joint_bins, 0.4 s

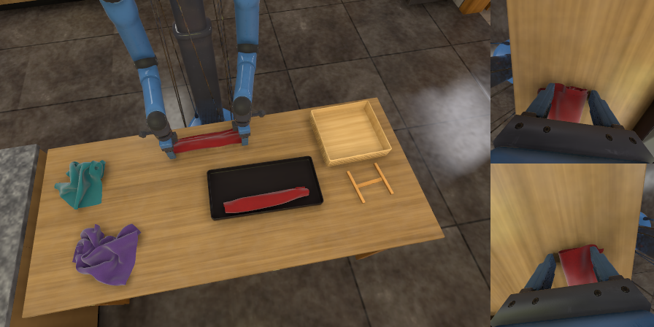R joints -6 -13 109 0 -97 -85, 355 -189 14, 0 0 -100, -100 0 0, 66. L joints -15 -12 108 0 -97 -75, 351 142 14, 0 0 -100, 100 0 0, 66. Torso joints 757. Base. Camera 1029 44 1121, -44 6 -90, 19 98 -2

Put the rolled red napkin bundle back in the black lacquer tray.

128 127 128 128 130 128 169 128 128 128 128 127 128 167 128 128 128 128
